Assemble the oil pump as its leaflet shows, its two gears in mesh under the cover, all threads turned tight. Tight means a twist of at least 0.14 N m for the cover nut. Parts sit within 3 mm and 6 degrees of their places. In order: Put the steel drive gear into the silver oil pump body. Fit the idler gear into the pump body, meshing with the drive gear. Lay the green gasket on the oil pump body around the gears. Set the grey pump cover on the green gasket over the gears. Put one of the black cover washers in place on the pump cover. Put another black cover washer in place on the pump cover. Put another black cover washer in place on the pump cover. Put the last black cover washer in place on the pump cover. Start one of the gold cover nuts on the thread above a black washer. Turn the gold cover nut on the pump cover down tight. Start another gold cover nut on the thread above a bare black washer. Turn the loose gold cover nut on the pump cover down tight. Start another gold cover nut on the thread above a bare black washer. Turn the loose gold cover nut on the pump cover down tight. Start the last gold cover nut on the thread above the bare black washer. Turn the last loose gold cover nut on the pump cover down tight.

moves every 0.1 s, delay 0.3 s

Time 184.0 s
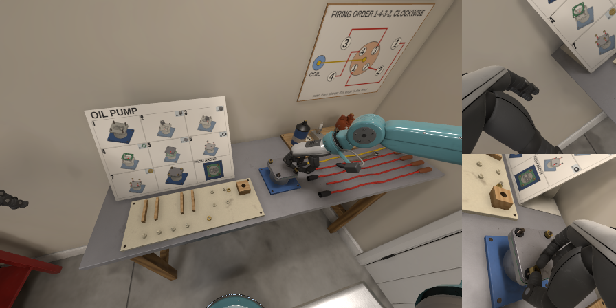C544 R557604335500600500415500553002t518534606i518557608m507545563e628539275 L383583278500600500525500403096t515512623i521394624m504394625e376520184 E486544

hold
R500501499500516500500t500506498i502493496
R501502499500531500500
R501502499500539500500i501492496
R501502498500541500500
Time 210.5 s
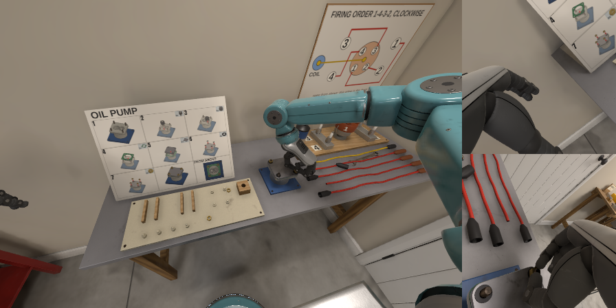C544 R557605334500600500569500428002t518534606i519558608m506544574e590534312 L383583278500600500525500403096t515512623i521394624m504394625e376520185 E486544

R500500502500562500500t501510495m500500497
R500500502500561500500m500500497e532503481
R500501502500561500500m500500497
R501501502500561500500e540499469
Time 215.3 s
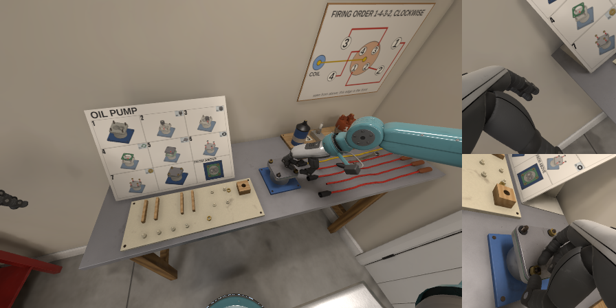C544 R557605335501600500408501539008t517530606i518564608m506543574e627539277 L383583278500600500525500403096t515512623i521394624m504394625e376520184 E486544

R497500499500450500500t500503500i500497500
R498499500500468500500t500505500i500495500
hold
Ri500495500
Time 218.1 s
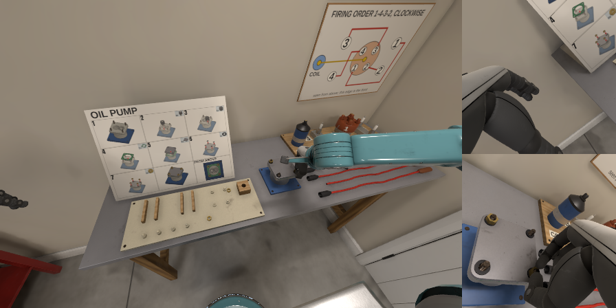C544 R558605334500600501530500595002t517534607i518557609m507544563e619540289 L383583278500600500525500403096t515512623i521394624m504394625e376520184 E486544

Rt500498500m500499507
R500500500500497500500m500499507
R499501500500479500500i500501500m500500506
R499501500499458500500m500500504
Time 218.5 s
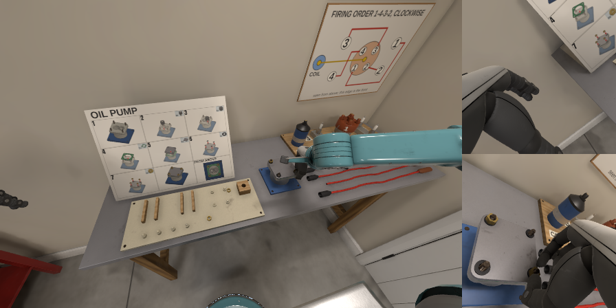C544 R558605334500600500530500595007t517530607i518562608m507544566e619540289 L383583278500600500525500403096t515512623i521394624m504394625e376520184 E486544

R500501500500449500500
R500500501500450500500
R499500501500454500500m500501501
R499500501500458501500
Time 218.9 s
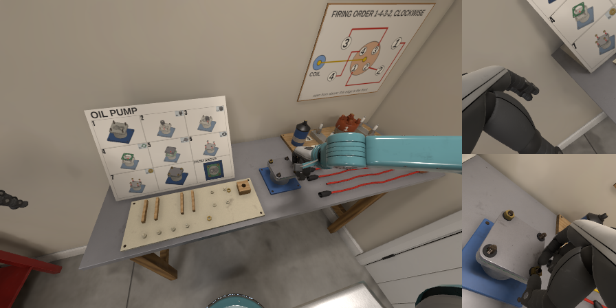C544 R557605334500600499483501598008t517530607i518564608m507543573e626541279 L383583278500600500525500403096t515512623i521394624m504394625e376520184 E486544

R500500501501460501500
R500500502501468501500
R499500501501482501500
R499500500t500505500i500495500
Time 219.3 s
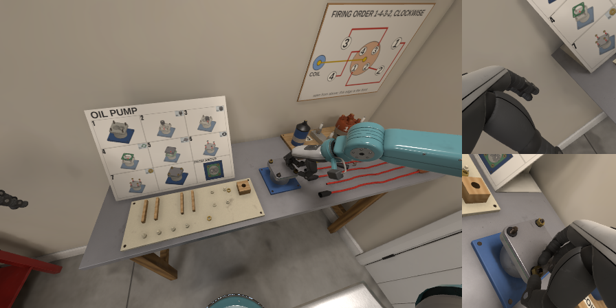C544 R557606335500600499428501570009t517530607i518564608m507544574e629541273 L383583278500600500525500403096t515512623i521394624m504394625e376520184 E486544

hold
Ri501495500
Rt500497500i501495500
Ri501495500
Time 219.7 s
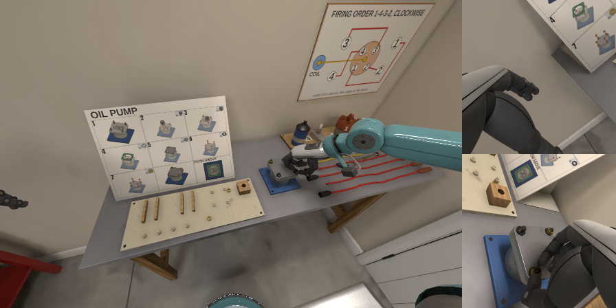C544 R557605335499600500418499558005t517532607i518562608m507544574e629541274 L383583278500600500525500403096t515512623i521394624m504394625e376520184 E486544

Rt500500499i500498499
Rt501510495i501492494m500500498
Rt502518490i503486489m500500497
Rt503519489i504483488m500500497
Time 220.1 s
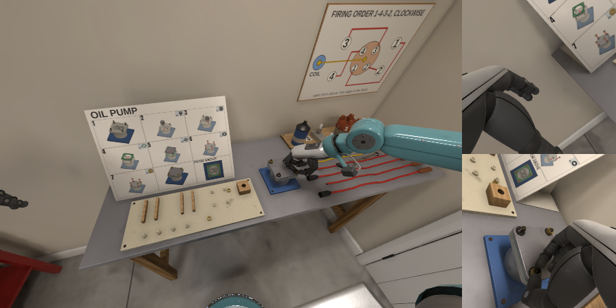C544 R557605335499600500418499558004t517531607i519557608m507544574e629541274 L383583278500600500525500403096t515512623i521394624m504394625e376520184 E486544

Rt502520489i504481487m500500497
R501500500500506500500m500500497
R501501499500516500500t502520488i504480486m500500497
R501501499500524500500m500500497
R501501499499526500500
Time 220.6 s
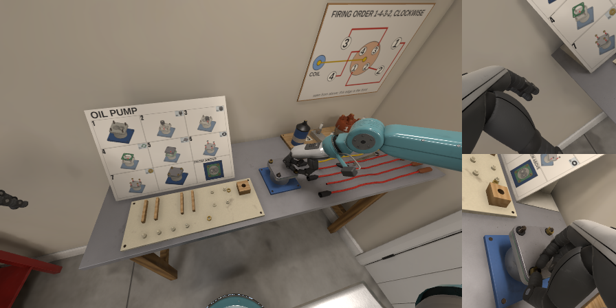C544 R557605335500600500418499558002t518534606i519557608m507544571e629541274 L383583278500600500525500403096t515512623i521394624m504394625e376520184 E486544

R501501500500524500500t504520488m500500497
R501501500500522500500
R501501500500520500500m500500497
R501501499500519500500e496497508
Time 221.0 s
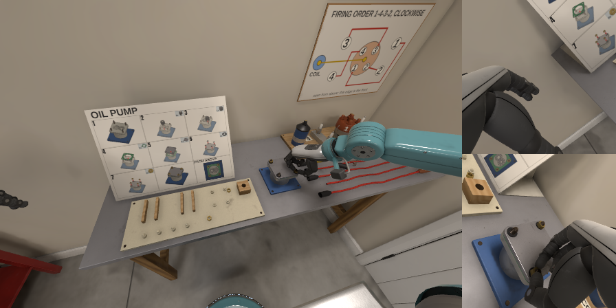C544 R557605335500600500438500578001t516534606i519557608m507544567e629542273 L383583278500600500525500403096t515512623i521394624m504394625e376520184 E486544

R501501499500518500500
R501501500500518500500
R501501500500517500500
R501501500500516500500
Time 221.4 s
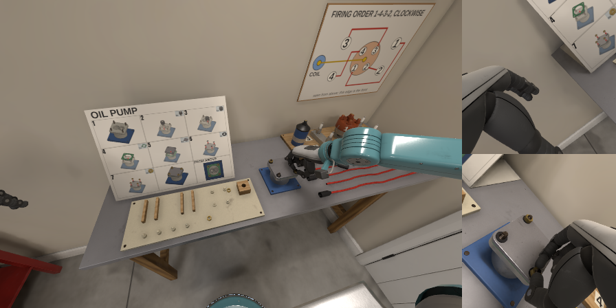C544 R557605335500600500463500593001t516534607i519557608m507544564e628541275 L383583278500600500525500403096t515512623i521394624m504394625e376520184 E486544

R501501500499515500500
R501501500499515500500
R501501499500515500500
R501501499500515500500t507520487m500501499
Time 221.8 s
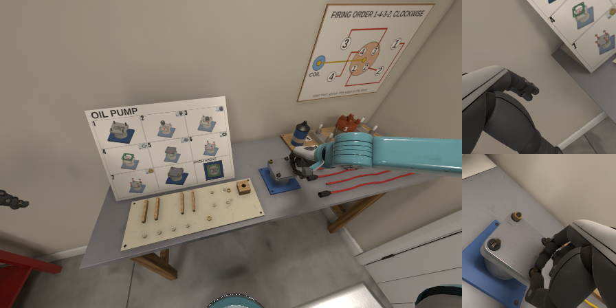C544 R557605335500600501486499599002t515534607i519557608m507544563e626541279 L383583278500600500525500403096t515512623i521394624m504394625e376520185 E486544

R502501500500515500500
R502501500500515500500e491496513
R502501499500512500500
hold
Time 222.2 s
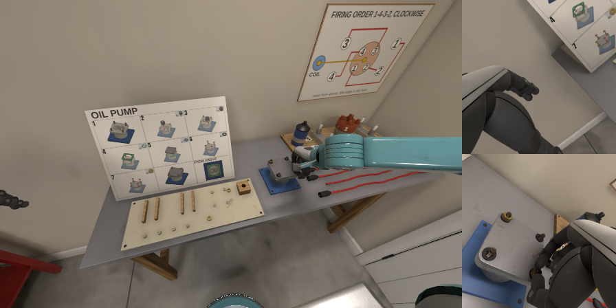C544 R557605335500600500509500600002t513534607i519558609m507545563e622541285 L383583278500600500525500403096t515512623i521394624m504394625e376520184 E486544

R502501500499503500500
hold
Rt509520486
Rt508517490i502483489
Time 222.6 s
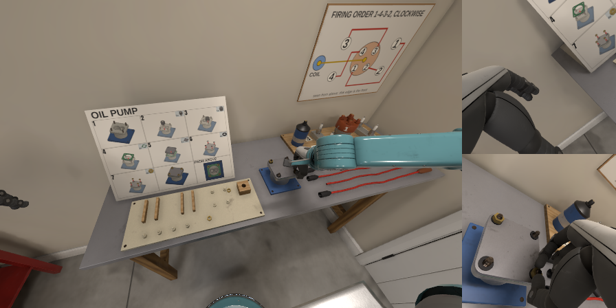C544 R557605335500600501522499598002t513534607i519558609m507545562e621540288 L383583278500600500525500403096t515512623i521394624m504394625e376520184 E486544

Rt503507497i500493497
Rt500499500i500501500
hold
Rt499498500i500502500
Rt499497500i500503500
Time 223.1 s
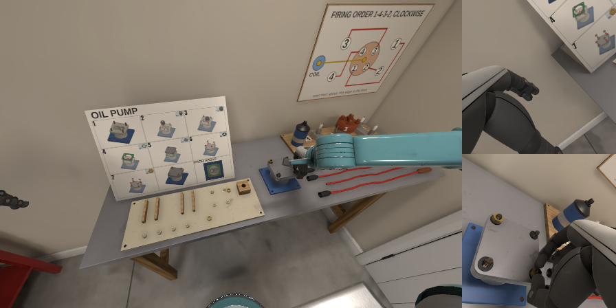C544 R557605335499600500522500597002t513534607i520558609m507545562e620540288 L383583278500600500525500403096t515512623i521394624m504394625e376520185 E486544

Rt500495501i499506500m500500501
Rt502498500m500499505
Rt504500499i499503499m500498507
Ri499500499m500498508
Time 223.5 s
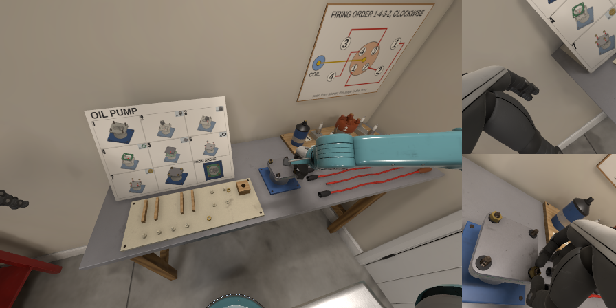C544 R558606335500600500523500597005t513532607i519560609m507545562e620540288 L383583278500600500525500403096t515512623i521394624m504394625e376520184 E486544

Rm500500506
Rt501500500m500501504
Rt501500500
Rm500500502
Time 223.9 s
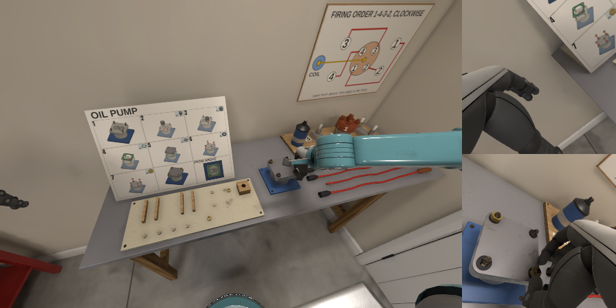C544 R558606335500600500523500597008t516530606i518564608m507543569e620540288 L383583278500600500525500403096t515512623i521394624m504394625e376520185 E486544

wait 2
R500487500t500498500i500502500
R498476499500499500500
R487481494500492500500
R475493488500485500500
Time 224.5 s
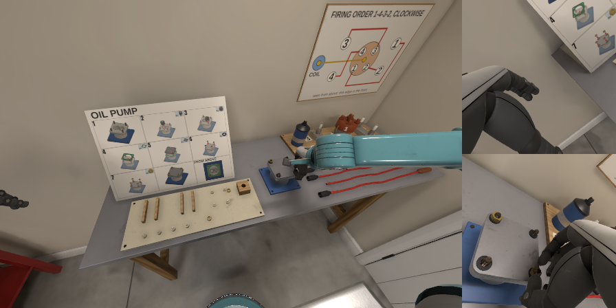C544 R558605335500600500523500597008t517530606i518564608m507543574e620539288 L383583278500600500525500403096t515512623i521394624m504394625e376520184 E486544

R461499482500476500500
R452500479500470500500e484495518
R447502476500467500500
R446504475500467500500
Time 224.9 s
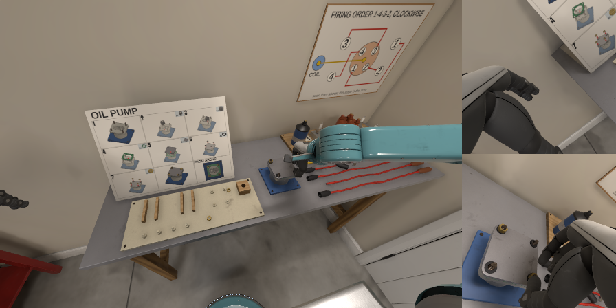C544 R552599332500600500512500599011t517528606i518566608m507543574e620538288 L383583278500600500525500403096t515512623i521394624m504394625e376520185 E486544

R446508475500466500500
R447511476500466500500
R447514476499466501500e466503524
R447516476499467501500e462502524
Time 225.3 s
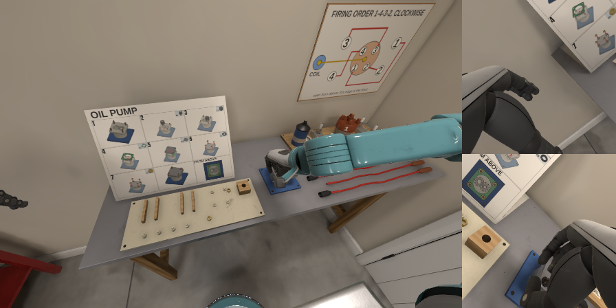C544 R531599322500600500468500595011t517528606i518566608m507543574e612537297 L383583278500600500525500403096t515512623i521394624m504394625e376520184 E486544

R447516476500467501500e458503523
R448516476500467501500e455504521
R451515478500468500500e455502518
R456515480500470500500e456500514
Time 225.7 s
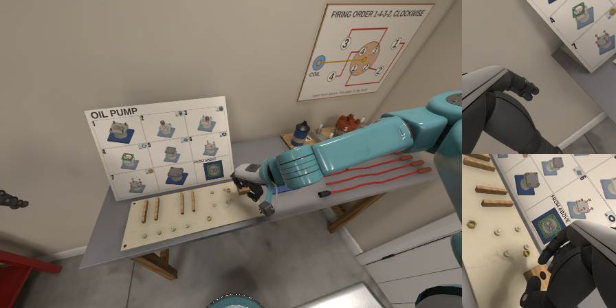C544 R509605312500600500427500568011t517528606i518566608m507543574e597538308 L383583278500600500525500403096t515512623i521394624m504394625e376520185 E486544

R468516486499470501500e465496508
R483517492499471501500e475490504
R494511499500482501500
R498504501
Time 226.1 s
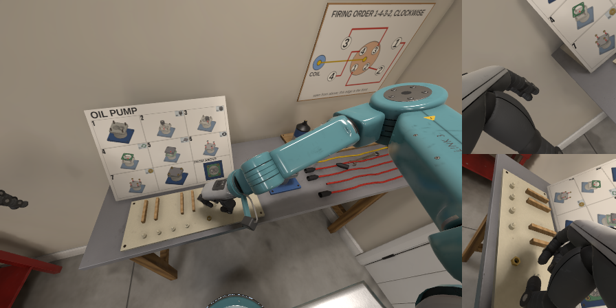C544 R489611303501600501404500528011t517528606i518566608m507543574e578538315 L383583278500600500525500403096t515512623i521394624m504394625e376520184 E486544

R500501501500499500500
R500500500
hold
R500503500
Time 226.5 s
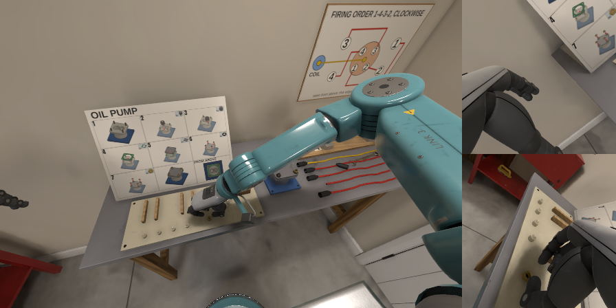C544 R484616301500600500400500501011t517528606i518566608m507543574e571536317 L383583278500600500525500403096t515512623i521394624m504394625e376520184 E486544

R501509500
R501513500500499500500
R501514501
R500510501
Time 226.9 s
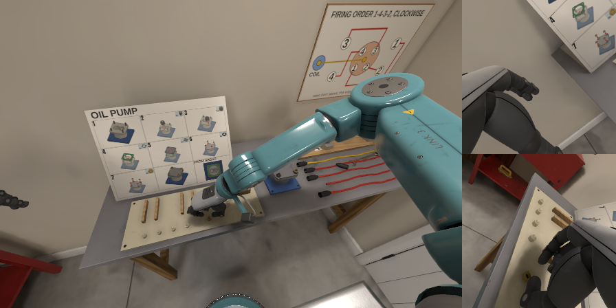C544 R484616301500600500400500501011t517528606i518566608m507543574e571536317 L383583278500600500525500403096t515512623i521394624m504394625e376520184 E486544

R500505500
hold
hold
Rt500505500i500495500
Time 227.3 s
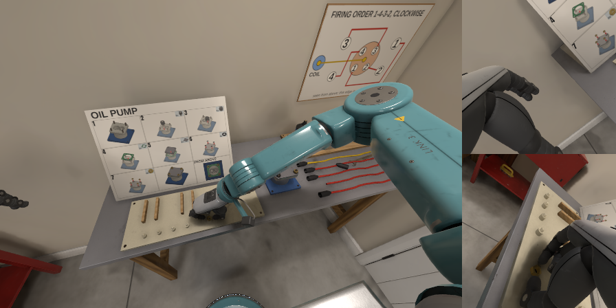C544 R484622301500600500400500500011t517528606i518566608m507543574e571540317 L383583278500600500525500403096t515512623i521394624m504394625e376520184 E486544

hold
Ri500495500
Ri500495500
Rt500501500i500495500
Rt500502500i500495500
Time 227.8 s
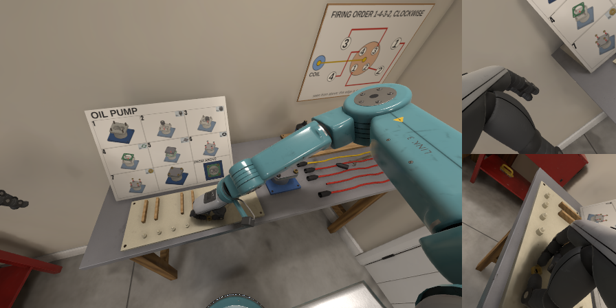C544 R484622301500600500400500500005t517532606i518561608m507543574e571540317 L383583278500600500525500403096t515512623i521394624m504394625e376520184 E486544

Rt500499499i500500499
Rt501502498i501498498m500500498
Rt501504497i501496497m500500497
Rm500500497
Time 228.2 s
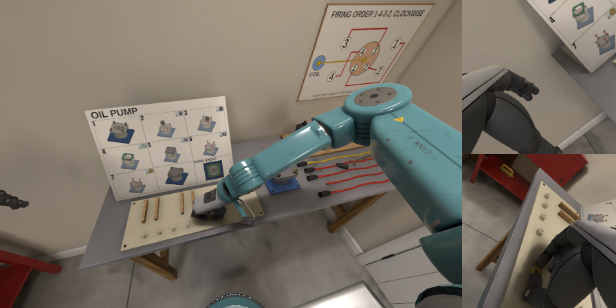C544 R484622301500600500400500500002t517533607i518558608m507543574e571540317 L383583278500600500525500403096t515512623i521394624m504394625e376520185 E486544

Rt500505498i500495498m500500497
Rm500500497
Rm500500497
Rt500504498i501494498m500500497
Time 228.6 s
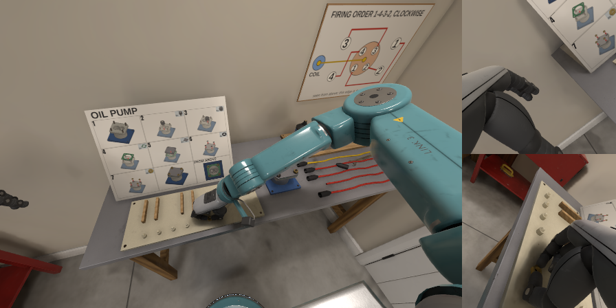C544 R484622301500600500400500500002t518534605i519558607m507544571e571540317 L383583278500600500525500403096t515512623i521394624m504394625e376520185 E486544

hold
R500500500m500500497
R500497500
R500494500m500500497
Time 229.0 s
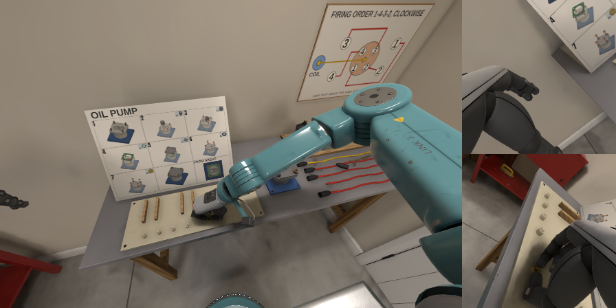C544 R484622301500600500400500500002t518534606i518558608m507544568e571540317 L383583278500600500525500403096t515512623i521394624m504394625e376520185 E486544

R500489500
R500486500
R500483500m500501499
R502481501
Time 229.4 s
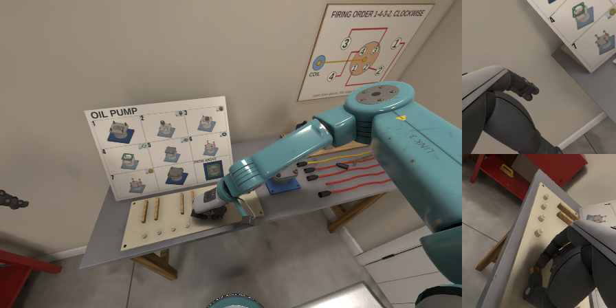C544 R484620301500600500400500500002t518534606i518558608m507544564e571539317 L383583278500600500525500403096t515512623i521394624m504394625e376520184 E486544

R511484506499502500500
R522488512499505500500e524485494
R534488518500507500500e534484489
R541486522500508500500e542485484
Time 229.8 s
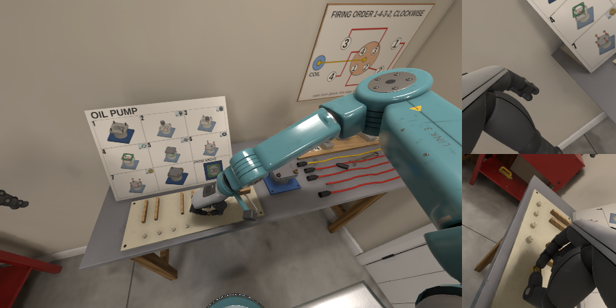C544 R485613301500600500400500500002t518534606i518558608m507545563e572534316 L383583278500600500525500403096t515512623i521394624m504394625e376520184 E486544

R545484524500509500500e549495479
R547485524500509499500e552504475
R547485525500509499500e552507471
R547485524500509499500e546504469
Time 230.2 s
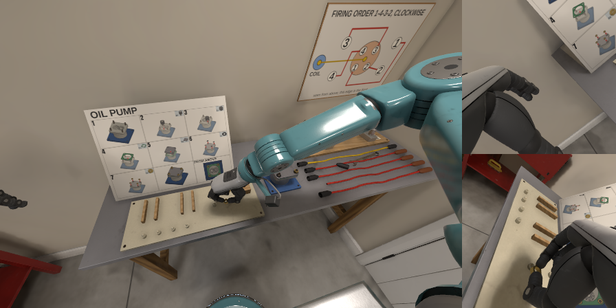C544 R500607309499600500401499511002t518534606i518558608m507545563e586527312 L383582278500600500525500403096t515512623i521394624m504394625e376519184 E486544

R547486524500509499500e538503469
R547488525500509500500e533504469
R547492526500509500500
R544497524500509499500
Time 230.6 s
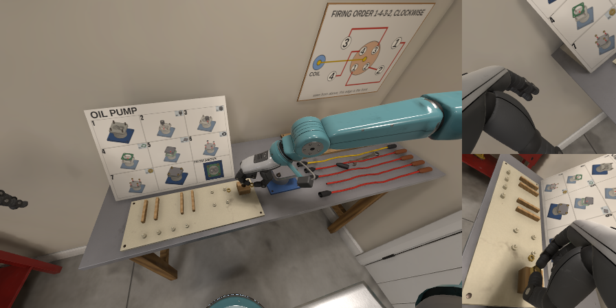C544 R522600321500600500403500526002t518534606i518558608m507545563e611529297 L383583278500600500525500403096t515512623i521394624m504394625e376520184 E486544

R533505518500509499500e517514480
R521511511500508499500
R510510505500505500500
R502504502500502500500
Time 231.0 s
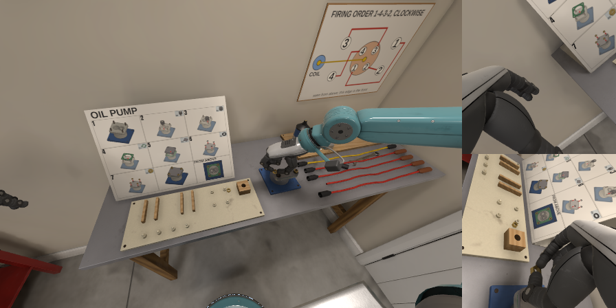C544 R538598329500600500407500536002t518534606i518558608m507545563e620532288 L383583278500600500525500403096t515512623i521394624m504394625e376520184 E486544

hold
hold
hold
R500503500
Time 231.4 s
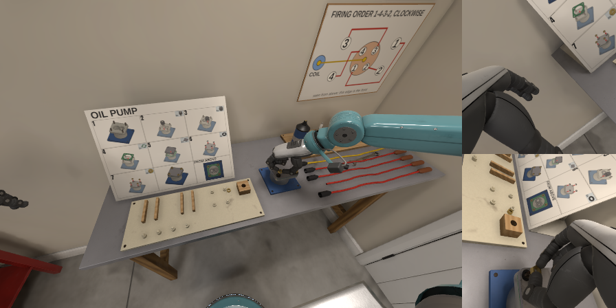C544 R542601331500600500409500542002t518534606i518558608m507545563e622535285 L383583278500600500525500403096t515512623i521394624m504394625e376520184 E486544

R500505500
R500506500
R500505500
R500505500
R500504500
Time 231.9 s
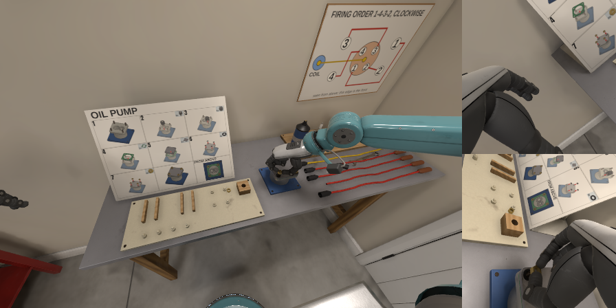C544 R542603331500600499409500542002t518534606i518558608m507545563e622536285 L383583278500600500525500403096t515512623i521394624m504394625e376520184 E486544

R500503500
Rt500504499i502494496
hold
hold
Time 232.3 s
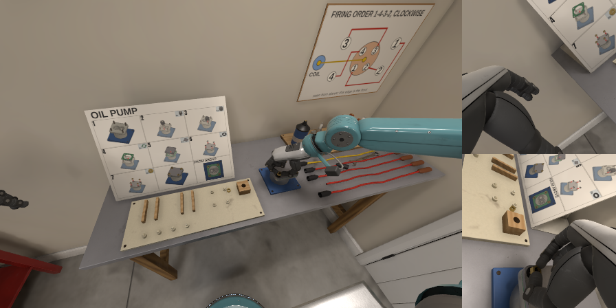C544 R542604331500600500409500542002t518534606i518558608m507545563e622536285 L383583278500600500525500403096t515512623i521394624m504394625e376520184 E486544

R500501499500515500500t500505498i501493496e504506495
R501501499500530499500e506511493
R502501499500537500500t500506498i500492496
R501501499500541500500t501506498
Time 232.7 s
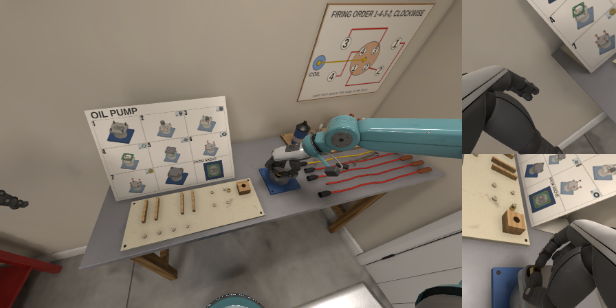C544 R542604332500600500409500542002t518534606i520558608m507545563e622536285 L383583278500600500525500403096t515512623i521394624m504394625e376520184 E486544

R501501499500545500500i501491495
R501501499501549501500
R501501499501553501500
R501501499501556500500
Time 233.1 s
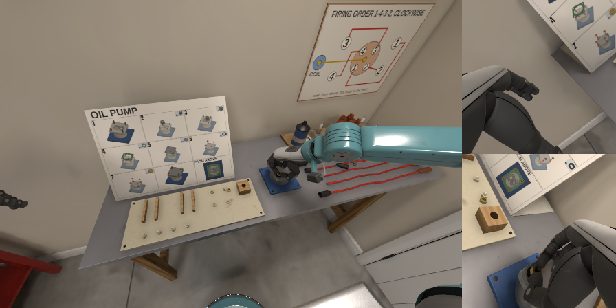C544 R542604331501600499446501584002t517534606i518558608m507545563e621540287 L383583278500600500525500403096t515512623i521394624m504394625e376520184 E486544

R500501499500556500500e455504541
R500501499500556500500
R499501498500556500500e451498532
R499501498500556499500e452485527
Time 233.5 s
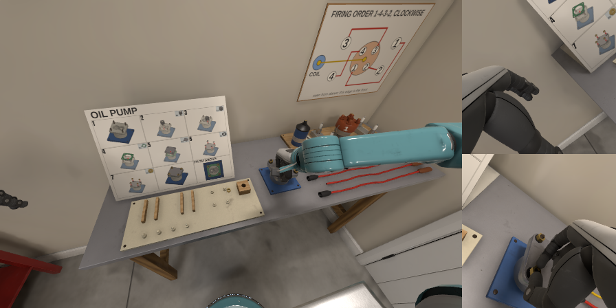C544 R542604331500600500508500600002t517534606i519557608m507545563e612541297 L383583278500600500525500403096t515512623i521394624m504394625e376520184 E486544

R499501499500556499500t501506498e454473521
R499501499500542499500t501503499i501496498e465475513
R499501500500521499500t500499500i500500501e481483506
R499501500500506500500i500501500
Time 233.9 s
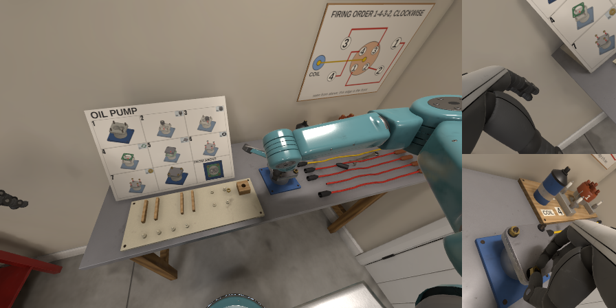C544 R542605330499600500577501564002t517534606i519557608m507545563e593540310 L383583278500600500525500403096t515512623i521394624m504394625e376520184 E486544

Rt500498500i500502500
Rt500497500i500503499
Rt500496500i499504499
Rt500498500i499504500m500500501
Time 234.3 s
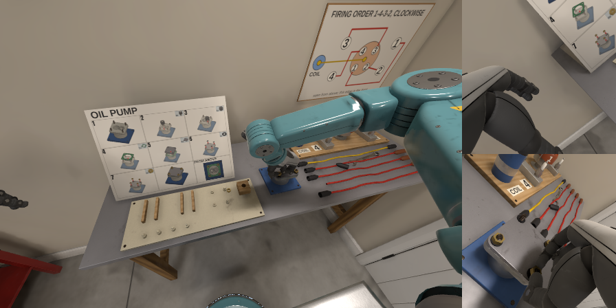C544 R542604330500600500595500530003t517533606i519558608m507545563e584532313 L383583278500600500525500403096t515512623i521394624m504394625e376520184 E486544

R501500501500494500500m500499505
R501500501500473500500m500500506
R501500502500452500500m499500506e527490488
R501500501500441500500m499500506
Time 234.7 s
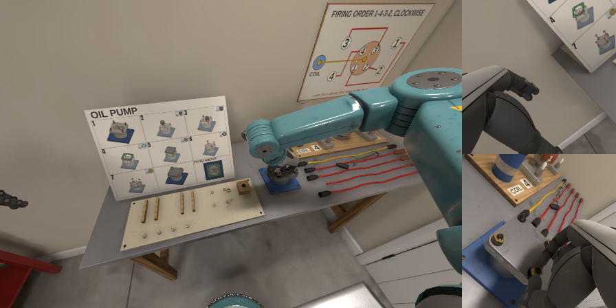C544 R542605330500600500595500531009t517529606i518563608m507545564e584532313 L383583278500600500525500403096t515512623i521394624m504394625e376520184 E486544

R500500501500439500500
R500500501500438500500
R500500502500439500500m500500502
R500500501500442500500
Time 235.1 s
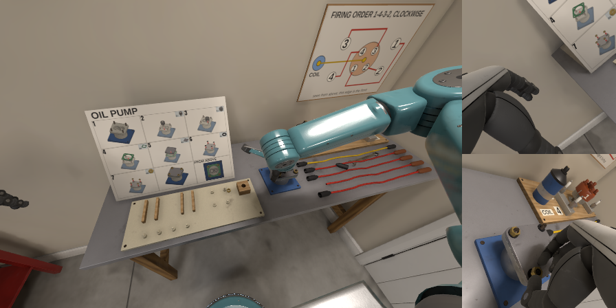C544 R542605331500600500554500584009t517530606i518564608m506544572e599530307 L383583279500600500525500403096t515512623i521394624m504394625e376520185 E486544

R500500501500445500500
R500499501500452501500
R500500501500459501500
R499500501500463501500
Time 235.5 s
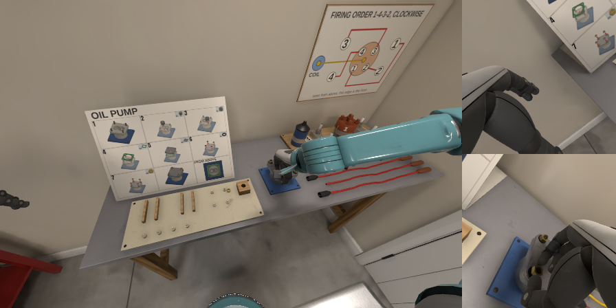C544 R542606331501600499482501598009t517530606i518564608m506544574e614532294 L383583279500600500525500403096t515512623i521394624m504394625e376520185 E486544

R499500502500464500500
R500499502500465500500e497501503
R500500502500466500500e497508505
R499500500500466500500
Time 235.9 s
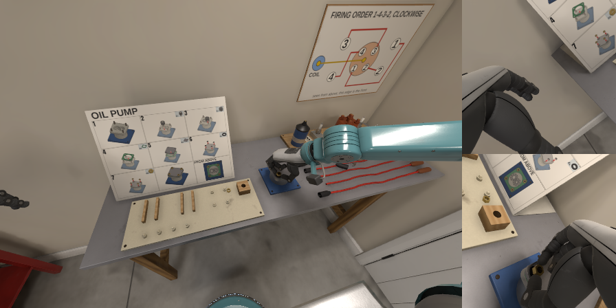C544 R542606331501600500427501569009t517530606i518564608m506544574e621533286 L383583279500600500525500403096t515512623i521394624m504394625e376520185 E486544

R499500499500462500500
R498500499500457500500
R498500499500452501500
R498500499500446501500
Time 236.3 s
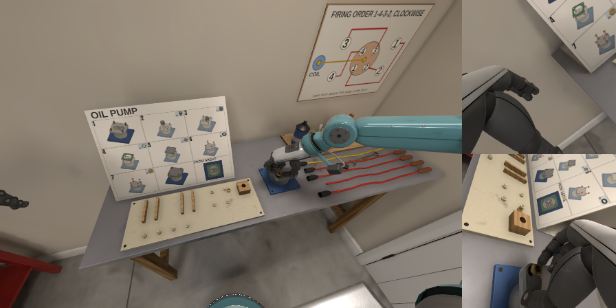C544 R542605332501600500404501527009t517530606i518564608m506544574e620535288 L383583278500600500525500403096t515512623i521394624m504394625e376520184 E486544

R498500498500441500500e461502535
R498500498500439499500
R499500499500438499500e453499531
R500501499500438499500
